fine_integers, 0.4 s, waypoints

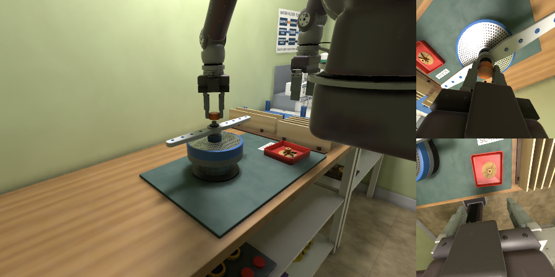R 342 -250 1124, 0 -1 -100, -1 -100 1, 94. L 508 5 1078, 0 0 -100, 71 71 0, 34. Base. Camera -6 497 1266, 69 -62 -36, -68 -74 -3
34164,-24980,112363,31357,-79,59,9364,50804,469,107775,-12038,-28971,-54,3439,0,0,0

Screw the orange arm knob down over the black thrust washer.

34164,-24980,112363,31387,-65,182,9400,50804,469,107575,-12108,-28923,-55,2615,23,69,3
